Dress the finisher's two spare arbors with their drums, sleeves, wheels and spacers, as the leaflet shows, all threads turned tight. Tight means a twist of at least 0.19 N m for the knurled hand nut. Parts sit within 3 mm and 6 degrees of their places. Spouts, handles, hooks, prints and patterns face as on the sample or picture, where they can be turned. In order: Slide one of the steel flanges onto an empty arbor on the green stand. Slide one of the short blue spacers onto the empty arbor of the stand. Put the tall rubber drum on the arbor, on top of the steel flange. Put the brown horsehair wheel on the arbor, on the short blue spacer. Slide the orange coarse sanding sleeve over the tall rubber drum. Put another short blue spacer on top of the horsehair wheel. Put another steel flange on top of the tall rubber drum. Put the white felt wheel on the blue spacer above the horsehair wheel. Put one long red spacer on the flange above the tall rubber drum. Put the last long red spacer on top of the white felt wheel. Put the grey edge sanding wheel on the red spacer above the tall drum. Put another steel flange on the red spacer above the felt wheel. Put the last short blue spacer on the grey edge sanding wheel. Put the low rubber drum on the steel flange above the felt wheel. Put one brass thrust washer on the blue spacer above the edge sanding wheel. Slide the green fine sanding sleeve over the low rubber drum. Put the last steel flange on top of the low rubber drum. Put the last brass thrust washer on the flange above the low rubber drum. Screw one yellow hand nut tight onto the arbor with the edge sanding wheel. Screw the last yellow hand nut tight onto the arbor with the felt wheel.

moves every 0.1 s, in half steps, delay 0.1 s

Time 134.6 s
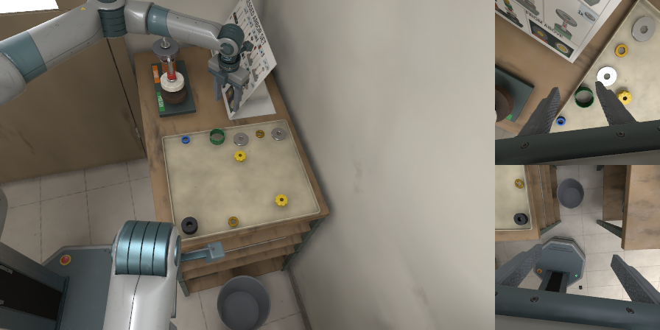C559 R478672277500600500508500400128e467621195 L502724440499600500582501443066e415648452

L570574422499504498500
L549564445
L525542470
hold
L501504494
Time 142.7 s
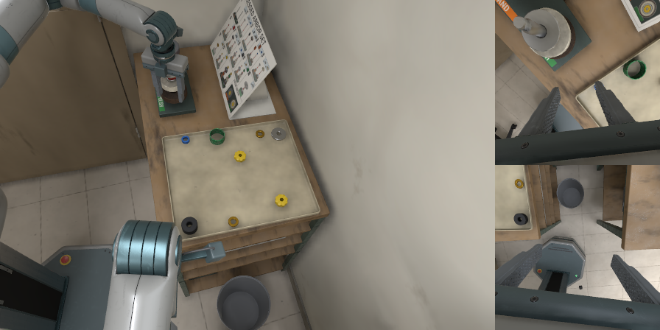C559 R478672278500600500508500400128e467621195 L453717439499600500598501479065e373640466

L542572432499444498500
L538576440500446500500
L530576453500458500500
L520568466499472498500
L509546479499486498500
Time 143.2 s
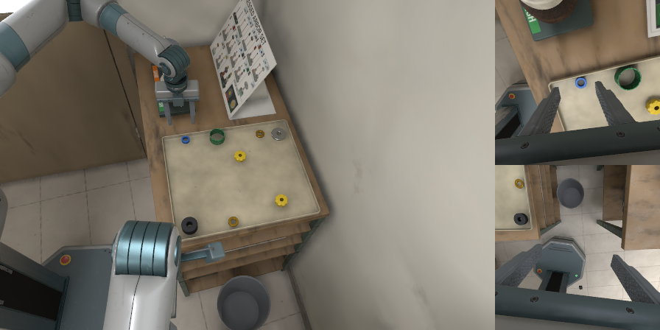C559 R478672277500600500508500400128e467621195 L462732426499600500598501518065e388647463

hold
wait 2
L499498498
hold
hold
L499520498502498499500
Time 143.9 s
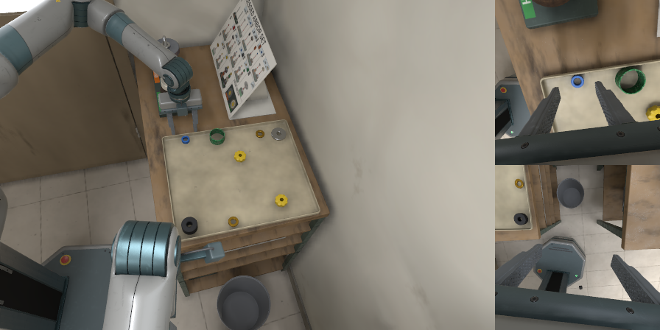C559 R477672277500600500508500400128e467621195 L463738423500600499597501524065e391649462

L497544500
L496564498
L499570498
L499558498
L499542498
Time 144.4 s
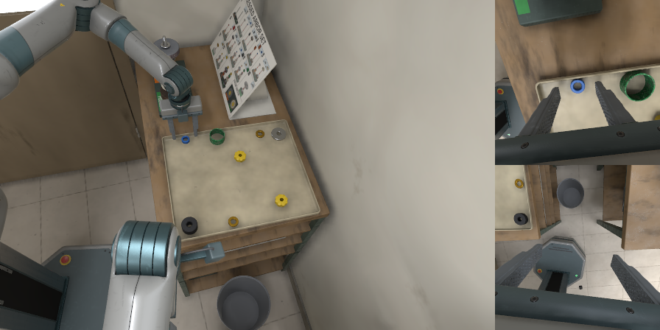C559 R477672277500600500508500400128e467621195 L463747423500600500597500525065e392653461

L498522497
hold
hold
hold
L499498498502500499460
L499498498500500500460
